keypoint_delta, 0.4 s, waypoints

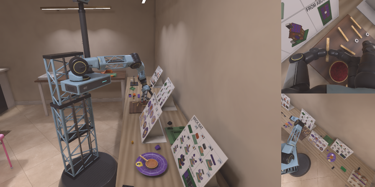R 101 728 1786, 33 80 -50, -72 -13 -68, 2, tips 0 -15 158, 30 110 168, 0 10 160, -30 109 168. Base. Camera 792, -1 34 94, 100 2 0

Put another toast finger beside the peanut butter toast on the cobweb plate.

R495484486498499497504501503t500502499i500500500m500497499r500500500
